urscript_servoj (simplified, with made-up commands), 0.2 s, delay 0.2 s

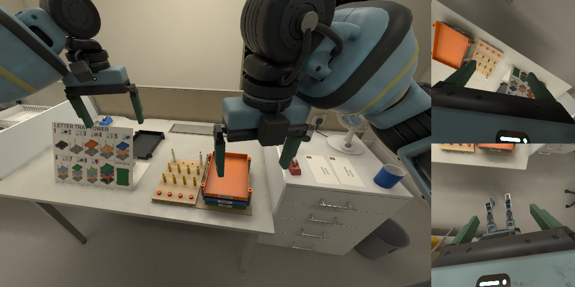R joints 113 29 -62 116 -69 115 -87, 346 -116 455, 0 0 -100, 0 -100 0, 110. L joints 117 24 -71 71 92 -115 49, 546 175 462, -1 0 -100, 0 100 0, 110. Torso joints 481. Base. Head -9 37. Camera 145 -14 666, 79 -13 -60, -16 -99 0
right: servoj([1.9722, 0.5072, -1.0752, 2.0214, -1.2059, 2.0091, -1.5134])
right: rq_move(0)
left: servoj([2.0337, 0.4237, -1.2358, 1.2351, 1.6057, -2.0150, 0.8497])
left: rq_move(0)
set_torso([0.481])
set_base([0.000, 0.000, 0.0000])
set_head([-0.1622, 0.6499])

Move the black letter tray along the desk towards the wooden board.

right: servoj([1.9708, 0.5076, -1.0762, 2.0170, -1.2081, 2.0103, -1.5184])
left: servoj([2.0336, 0.4202, -1.2371, 1.2279, 1.6036, -2.0136, 0.8452])
set_base([0.020, 0.066, -0.1348])
